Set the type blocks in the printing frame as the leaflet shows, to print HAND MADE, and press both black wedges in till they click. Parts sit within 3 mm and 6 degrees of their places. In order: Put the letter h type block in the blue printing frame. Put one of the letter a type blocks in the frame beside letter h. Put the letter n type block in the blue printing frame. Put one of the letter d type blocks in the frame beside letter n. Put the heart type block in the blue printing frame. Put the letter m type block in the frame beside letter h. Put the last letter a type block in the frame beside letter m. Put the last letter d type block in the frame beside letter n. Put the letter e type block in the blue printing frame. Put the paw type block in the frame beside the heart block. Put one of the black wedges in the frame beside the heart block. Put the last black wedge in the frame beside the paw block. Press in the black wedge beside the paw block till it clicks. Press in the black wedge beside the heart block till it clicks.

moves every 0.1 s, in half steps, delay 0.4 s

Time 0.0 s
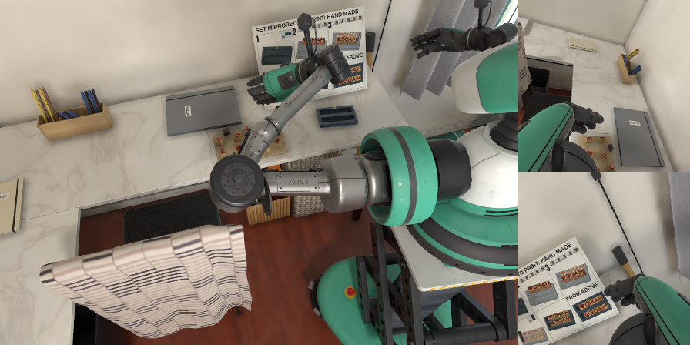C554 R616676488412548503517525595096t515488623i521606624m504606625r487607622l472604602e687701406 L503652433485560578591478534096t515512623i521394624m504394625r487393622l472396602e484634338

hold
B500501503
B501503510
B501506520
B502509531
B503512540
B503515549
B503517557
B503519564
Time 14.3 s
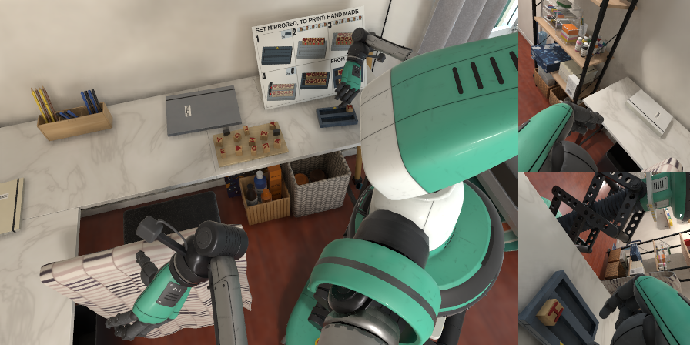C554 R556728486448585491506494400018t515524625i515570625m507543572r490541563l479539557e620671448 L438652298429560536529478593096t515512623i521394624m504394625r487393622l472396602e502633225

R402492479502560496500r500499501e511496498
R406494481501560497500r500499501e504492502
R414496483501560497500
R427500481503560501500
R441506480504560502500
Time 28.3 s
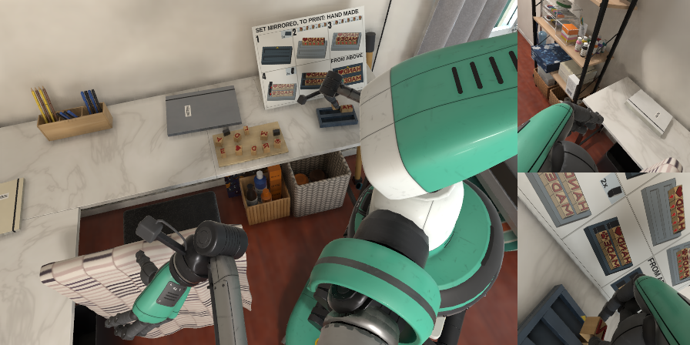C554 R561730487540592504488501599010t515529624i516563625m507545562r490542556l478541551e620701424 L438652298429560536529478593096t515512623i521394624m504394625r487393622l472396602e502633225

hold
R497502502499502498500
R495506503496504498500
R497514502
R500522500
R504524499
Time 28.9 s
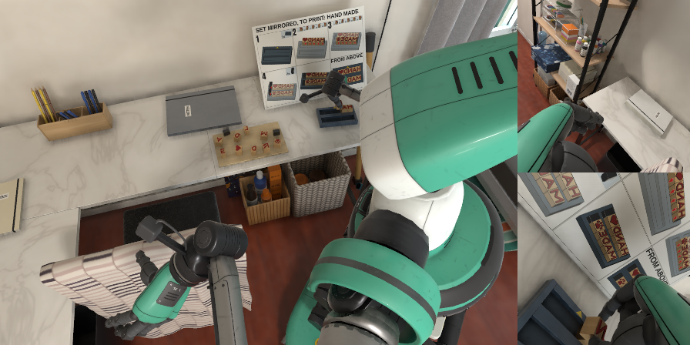C554 R562730488541591504490500600010t515529624i516563625m507545562r490542556l478541551e620701424 L438652298429560536529478593096t515512623i521394624m504394625r487393622l472396602e502633225

R504520499
R504514499
R504510499
R506512498
R504512499
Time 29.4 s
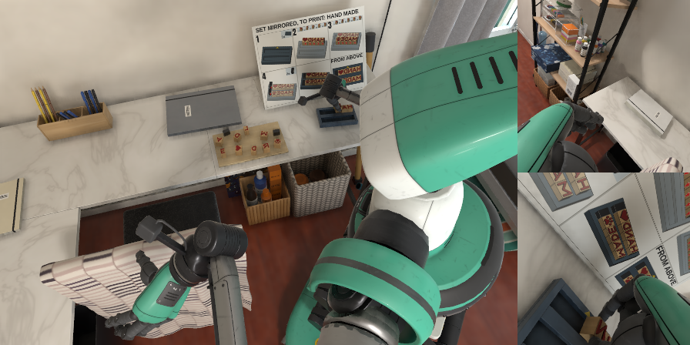C554 R562735488541591502492502600010t515529624i516563625m507545562r490542556l478541551e619702423 L438652298429560536529478593096t515512623i521394624m504394625r487393622l472396602e502633225

hold
hold
hold
R502498499t501505499i501494499
R502496499t500499500i500499500
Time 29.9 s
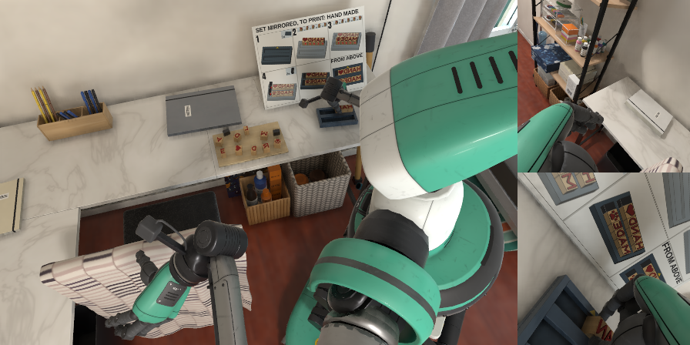C554 R563738488541591502491502600009t515530624i516564625m507545562r490542556l478541551e620703423 L438652298429560536529478593096t515512623i521394624m504394625r487393622l472396602e502633225

Ri500501500
R502496499t500498500i500501500
R500492500t500498500i500502500
R499484498t500497500i500502500
R493464497500496500500i500503500m500500501r500500501
R485450496500488500500t500498500m500499505r500498503l501498502
R464458486500470500500m500498507r500498506l500498505
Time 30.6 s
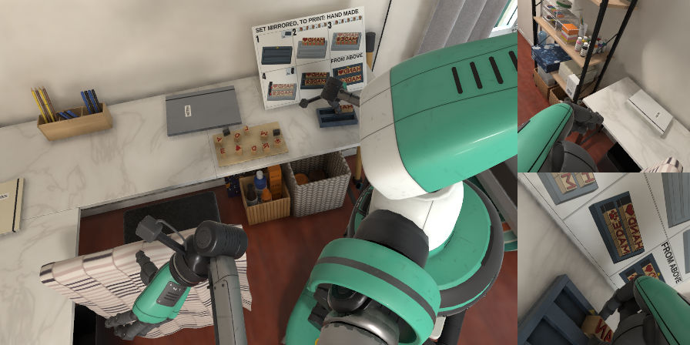C554 R563737488541591502491502600013t515528624i516566626m507545562r490542556l478541551e620703423 L438652298429560536529478593096t515512623i521394624m504394625r487393622l472396602e502633225

R441478477500454500500t500499500m500498507
R429488473500446500500m500500506e507486514
R426492473500442500500m500501504r500500502l501500502
R429494473500442500500m500500502r500500502
R429496473499442503500m499500502r500500502l500500502
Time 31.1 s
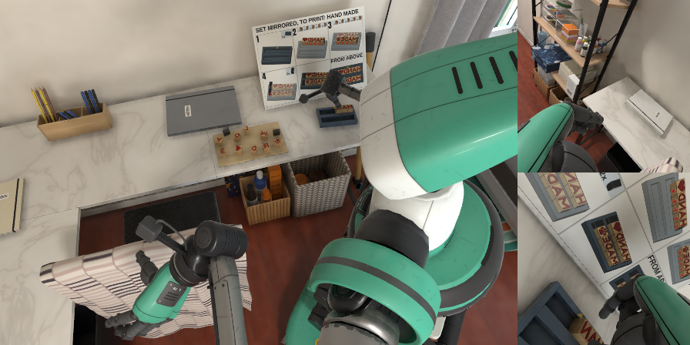C554 R557728486541591509476502597016t515525624i516569626m507543568r490540561l478539555e620701425 L438652298429560536529478593096t515512623i521394624m504394625r487393622l472396602e502633225

R429498473499442503500r500500502l500500502
R429500473498442501500r500500502
R429500473498442501500
R429500473499442503500l500500501
R430500475499442503500
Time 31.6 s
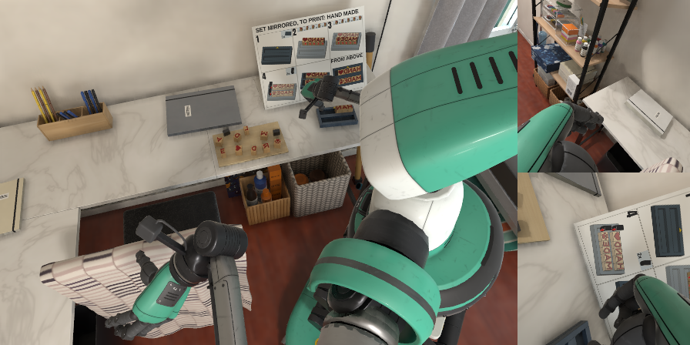C554 R537726480531591528430501571017t515525624i516570626m506543574r490540564l479539558e621697429 L438652298429560536529478593096t515512623i521394624m504394625r487393622l472396602e502633225

R430500475498442501500
R429500478498442501500
R429500478498442504500
R429500478498442504500
R429500478498442501500
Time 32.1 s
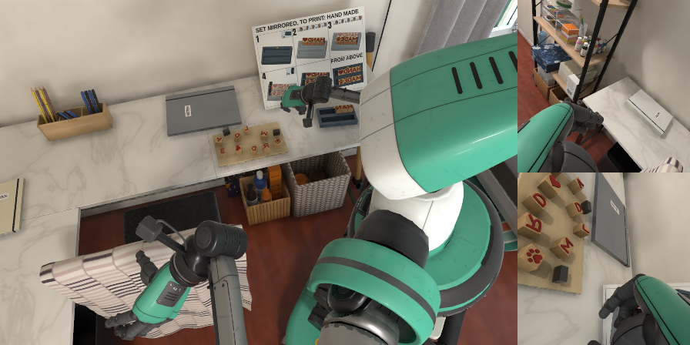C554 R517726473512591540403502525017t515525624i516570626m506543574r490540566l478539560e616693436 L438652298429560536529478593096t515512623i521394624m504394625r487393622l472396602e502633225

R429500478498442501500
R429504478497442502500
R429508478497442502500
R429512478498442501500
R431516479498442501500
